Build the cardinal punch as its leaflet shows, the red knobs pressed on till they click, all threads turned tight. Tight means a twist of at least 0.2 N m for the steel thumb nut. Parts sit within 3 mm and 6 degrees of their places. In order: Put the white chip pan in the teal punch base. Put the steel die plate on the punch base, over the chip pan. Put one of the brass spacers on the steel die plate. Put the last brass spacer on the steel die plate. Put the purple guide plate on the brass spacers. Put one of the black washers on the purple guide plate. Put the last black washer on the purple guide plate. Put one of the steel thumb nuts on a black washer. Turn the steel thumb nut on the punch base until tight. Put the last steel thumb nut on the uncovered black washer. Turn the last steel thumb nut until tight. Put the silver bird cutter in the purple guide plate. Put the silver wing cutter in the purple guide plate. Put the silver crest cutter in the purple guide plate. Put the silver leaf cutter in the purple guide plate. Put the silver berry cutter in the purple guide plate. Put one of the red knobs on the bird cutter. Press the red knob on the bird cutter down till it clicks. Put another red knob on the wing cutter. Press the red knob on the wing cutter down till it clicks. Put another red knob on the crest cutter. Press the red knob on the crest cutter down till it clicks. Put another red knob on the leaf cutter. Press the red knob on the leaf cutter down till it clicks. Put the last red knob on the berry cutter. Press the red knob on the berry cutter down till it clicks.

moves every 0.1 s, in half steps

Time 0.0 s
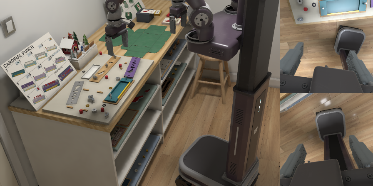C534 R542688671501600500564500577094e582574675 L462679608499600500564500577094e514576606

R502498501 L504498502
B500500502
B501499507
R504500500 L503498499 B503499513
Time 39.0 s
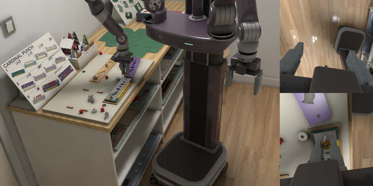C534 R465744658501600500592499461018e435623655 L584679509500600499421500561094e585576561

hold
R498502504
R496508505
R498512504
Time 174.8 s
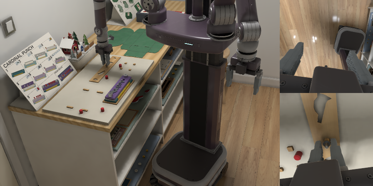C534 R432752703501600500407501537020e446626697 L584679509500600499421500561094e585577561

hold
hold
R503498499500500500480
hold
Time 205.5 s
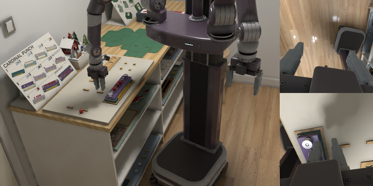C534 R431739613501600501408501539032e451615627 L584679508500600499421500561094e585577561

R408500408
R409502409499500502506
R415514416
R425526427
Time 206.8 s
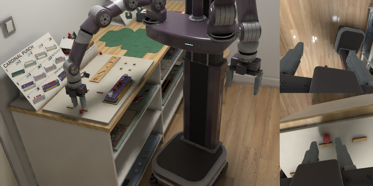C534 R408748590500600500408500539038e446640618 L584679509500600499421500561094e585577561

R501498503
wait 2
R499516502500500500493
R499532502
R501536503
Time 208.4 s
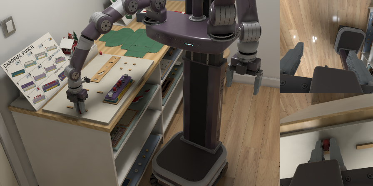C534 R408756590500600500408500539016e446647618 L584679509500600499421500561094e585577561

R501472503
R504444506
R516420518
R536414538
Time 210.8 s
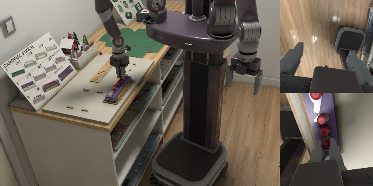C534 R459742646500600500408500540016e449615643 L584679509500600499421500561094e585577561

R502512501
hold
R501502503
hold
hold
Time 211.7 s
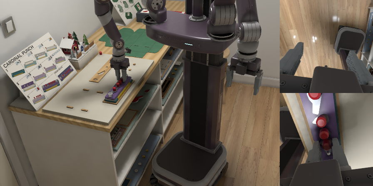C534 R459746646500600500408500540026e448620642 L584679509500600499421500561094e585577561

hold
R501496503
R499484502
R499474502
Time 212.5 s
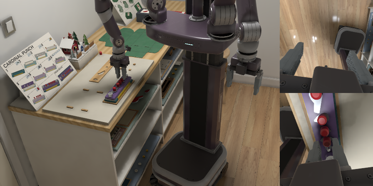C534 R459742646500600500408500540026e449616643 L584679509500600499421500561094e585577561

hold
hold
hold
R499500502
R499504502
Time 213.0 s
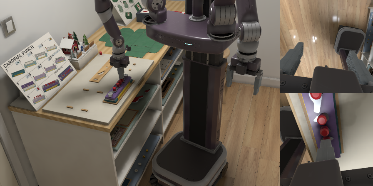C534 R459742646500600500408500540000e449616643 L584679509500600499421500561094e585577561

R501510503
R502512501
R502512501
R502514501
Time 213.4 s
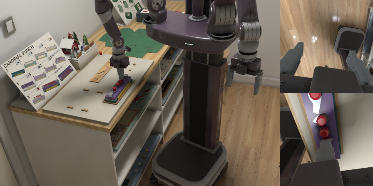C534 R459743646500600500408499540000e449617642 L585679509500600499421500561094e585577561

R502518501
R502522501
R502524501
R502524501499500497500
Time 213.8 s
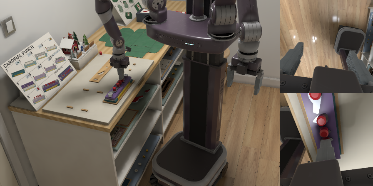C534 R459743646499600500408499540000e449617642 L585679509500600499421500561094e585577561

hold
hold
R501518503
R501508503
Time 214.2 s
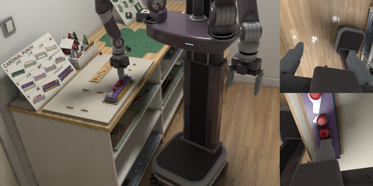C534 R459743646500600500408500540000e449617643 L585679509500600499421500561094e585577561

R499488506
R496468518500506500510
R483468552500518500507
R468484586500532500500
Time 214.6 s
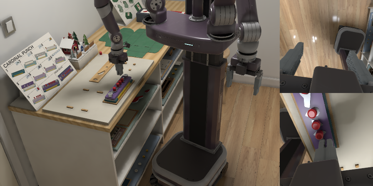C534 R457739653500600500412500548004e449612649 L584679508500600499421500561094e585577561

R457496610500540500505
R455500616500540500509
R455502616502542501500
R456500614502542501504
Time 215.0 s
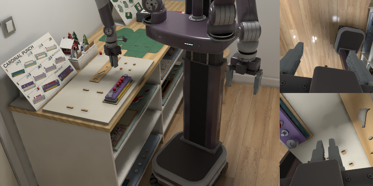C534 R447739676500600499430501572017e447611674 L584679509500600499421500561094e585577561

R456500614503542499500
R456500614503542499505e502506584 Le500502500
R454500613502544501500e504510579
R456500614502542501504e514514567 Le499500502
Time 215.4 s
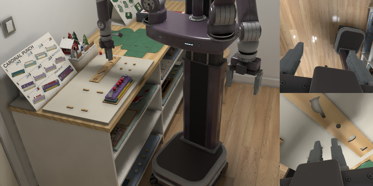C534 R438739700501600499456501590026e448613693 L584679509500600499421500561094e585577561

R455500616502542501500
R457500616502542501504
R455500616502544501500
R456500614502542501505
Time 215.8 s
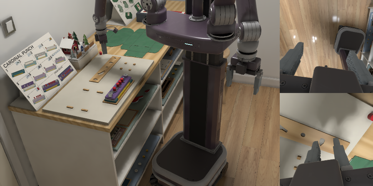C534 R428740724500600499485501599035e452618705 L584679509500600499421500561094e585577561

R455500616502542501500
R457502610502542501503
R461514601502538501500
R468530582502530501500
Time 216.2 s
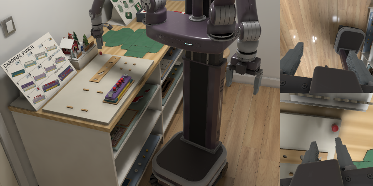C534 R420742746501600499513501599038e453630715 L584679509500600499421500561094e585577561

R480538550502518501500
R491538520502508501500
R498524504
hold
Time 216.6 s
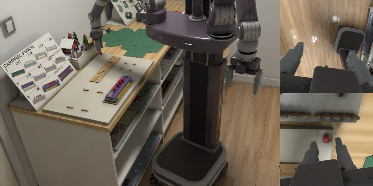C534 R417749751501600499519501598038e453642717 L584679509500600499421500561094e585577561

hold
hold
hold
R500498500
R500508500502500501492
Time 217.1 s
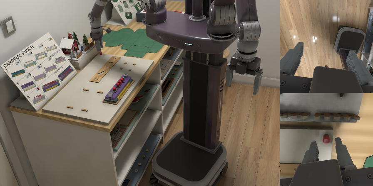C534 R417749751500600500519500598038e453642717 L584679509500600499421500561094e585577562

R503524499
R503532499
R501532498
R500522500
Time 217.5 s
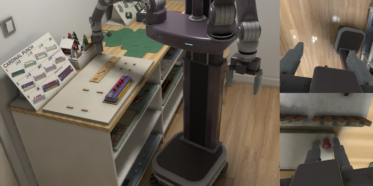C534 R418756750500600500519500598030e453648717 L584679509500600499421500561094e585577561

hold
R503500499
hold
R501498498500500500470
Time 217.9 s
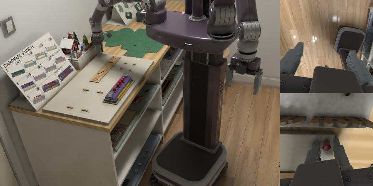C534 R418757750500600500519500598030e453649717 L584679509500600499421500561094e585577561

hold
hold
hold
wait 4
R503496499
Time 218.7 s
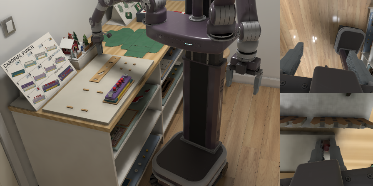C534 R417757750500600500519500598017e453649717 L584679509500600499421500561094e585577561

hold
hold
hold
R501474498
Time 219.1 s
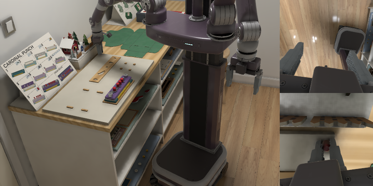C534 R418756750500600500519500598017e453649717 L584679509500600499421500561094e585577561

R502448495
R510422483500494500500
R519414462498486499500
R531434431498474499500
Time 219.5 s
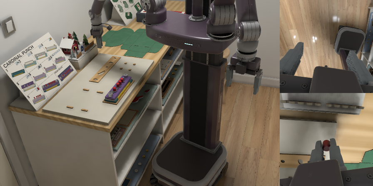C534 R420741745499600501512499599017e453632716 L584679509500600499421500561094e585577561

R543466403498462499500
R549486391498458499500
R552496385499456497500
R552500385499454497500
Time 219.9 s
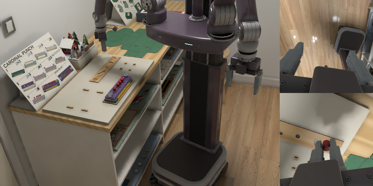C534 R430738723500600501482499598017e453617707 L584679509500600499421500561094e585577562

R552500385498454499500
R552500385498456499500
R551500387498456499500
R551500387498456499500
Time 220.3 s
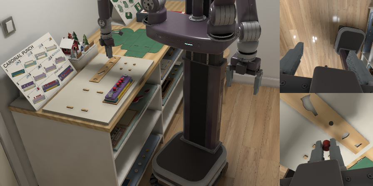C534 R440738699500600500451500587017e451612695 L584679509500600499421500561094e585577562

R552500385498454499500
R552500385498456499500
R553500386498456499500e477500415 Le498500499
R553500388498456499500
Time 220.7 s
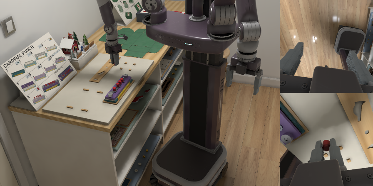C534 R451738675500600501426500567017e448610678 L584679509500600499421500561094e585577562

R552500390498456499500
R550500393497456501500
R544502406497462501500
R533510431498472499500
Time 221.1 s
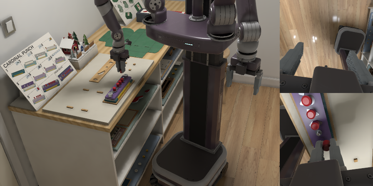C534 R460738654500600501410499543017e447612654 L584679509500600499421500561094e585577561

R517518462498486499500
R508516486496494498500
hold
hold
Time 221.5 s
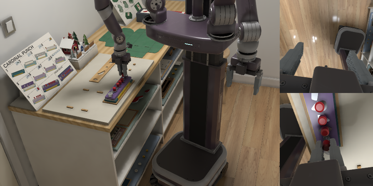C534 R462741651501600500408501540017e447615648 L584679509500600499421500561094e585577562

hold
R500506500
R499512502
R499514502
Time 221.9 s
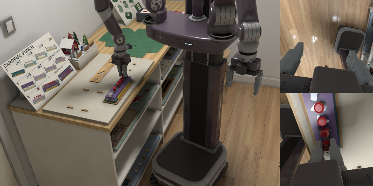C534 R461743651501600500408501540017e447616648 L584679509500600499421500561094e585577561

R501512503
R501508503
hold
hold
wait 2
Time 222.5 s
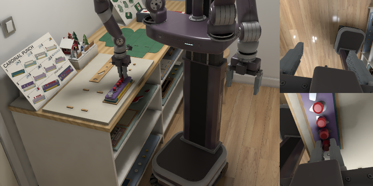C534 R461744651501600500408501540017e446618648 L584679509500600499421500561094e585577561

hold
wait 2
R501508503
R501514503500500500510
R501510503
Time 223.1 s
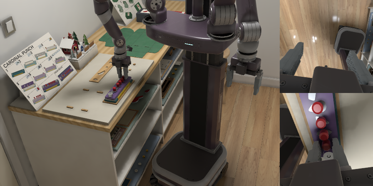C534 R461746651501600500408501540027e446620648 L584679509500600499421500561094e585577561

hold
hold
R502496501
R502484501
R502472501
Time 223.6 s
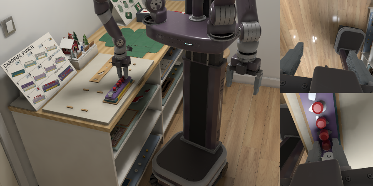C534 R461745651501600500408501540027e446619648 L584679509500600499421500561094e585577561

R501478503
hold
hold
R500498500500500500473
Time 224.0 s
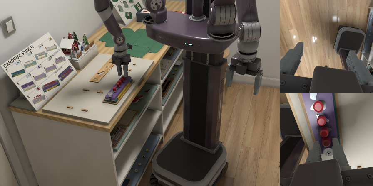C534 R462742651501600500408501540027e447617649 L584679509500600499421500561094e585577561

hold
hold
hold
R501500503
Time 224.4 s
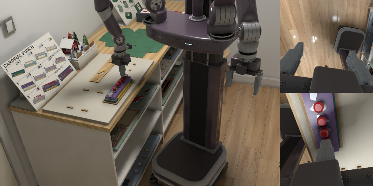C534 R461742651501600500408501540000e447616648 L584679509500600499421500561094e585577561

R501506503
R501510503
R500510500
R500512500
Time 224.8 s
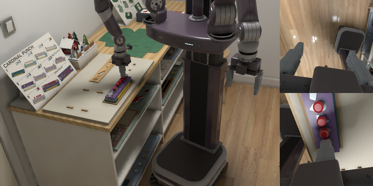C534 R462743651501600500408501540000e447617648 L585679509500600499421500561094e585577561

R499516502
R499520502
R499522502500500500500
R500522500
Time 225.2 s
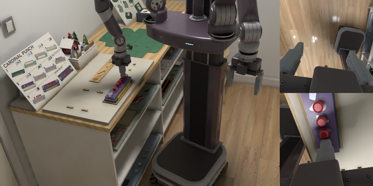C534 R461743651500600500408500540000e446618648 L585679509500600499421500561094e585577561

R500524500
hold
hold
R500516500
R500508500498500499510
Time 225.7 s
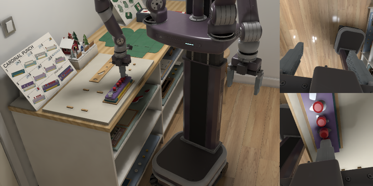C534 R461743651500600500408500540000e447618648 L585679509500600499421500561094e585577561

R502490501498500499507
R501468503500500500518
R501438503
R502420501500500500540
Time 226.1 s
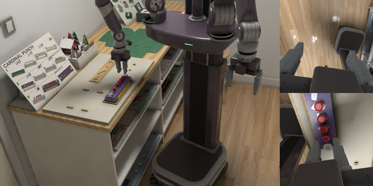C534 R461735651500600500408500539042e449610649 L584679509500600499421500561094e585577562

R504418502500500500522
R501424503500500500516
R501442503
R501458503
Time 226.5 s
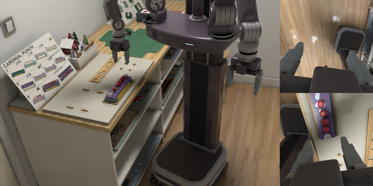C534 R461720651499600500408499539060e458594651 L584679509500600499421500561094e585577561

R502480501
hold
R499498502
hold
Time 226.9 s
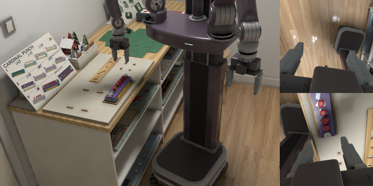C534 R461719651500600500408500540060e460591651 L584679509500600499421500561094e585577561

hold
hold
hold
R502500501
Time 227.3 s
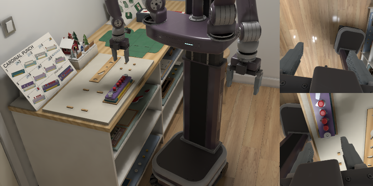C534 R461719651500600500408500540060e460591651 L584679509500600499421500561094e585577561

hold
hold
hold
hold
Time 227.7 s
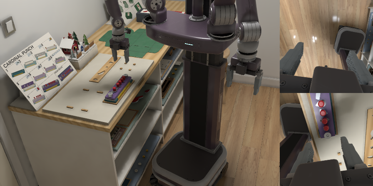C534 R461719651500600500408500540060e460591651 L584679509500600499421500561094e585577561

done
